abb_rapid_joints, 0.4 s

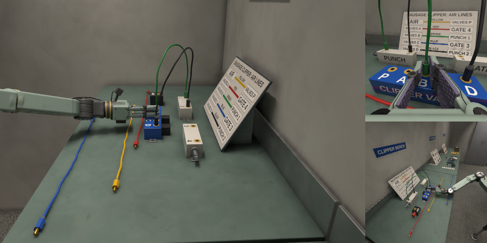R joints 63 106 -107 114 -11 -40 -63, 913 -29 70, 98 17 -8, 17 -98 2, 14. Torso joints 567. Base. Camera 934 -1074 452, 8 92 -38, 100 -8 2
MoveAbsJ [62.7,105.9,-106.5,113.7,-10.9,-39.6,-63.1], vmax, fine, tool0;
g_MoveTo 14.1;
Set_torso [566.9];
Set_base [0.0,0.0,0.0];

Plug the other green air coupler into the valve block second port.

MoveAbsJ [62.7,105.7,-106.5,113.6,-11.1,-39.6,-63.1], vmax, fine, tool0;
g_MoveTo 28.3;
Set_base [0.1,0.0,0.0];
